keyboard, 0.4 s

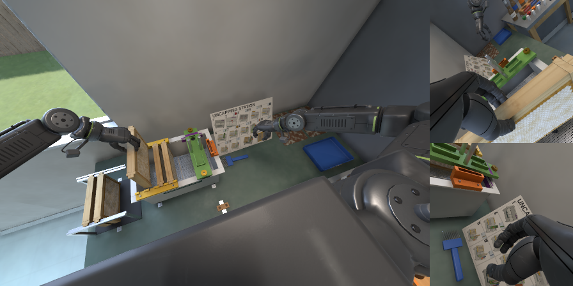R 218 568 397, 0 100 0, -81 0 58, 24, tips 13 21 104, 20 57 105, 5 57 105, -9 34 56, -18 33 50. L -319 472 273, 0 100 0, -95 0 -32, 21, tips 12 -23 104, 20 -57 105, 5 -57 105, -9 -36 47, -18 -35 43. Base. Head -19 57. Camera 863, 0 84 54, 100 0 0

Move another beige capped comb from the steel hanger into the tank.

R> x1 L> f7 s1 x15
